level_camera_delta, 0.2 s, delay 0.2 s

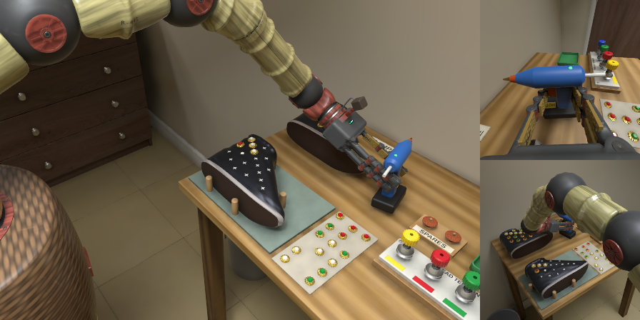R 348 607 701, 70 46 -55, -62 -1 -78, 46. Camera 694, 0 63 78, 100 0 0

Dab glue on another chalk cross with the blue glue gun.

R499506501501500500520
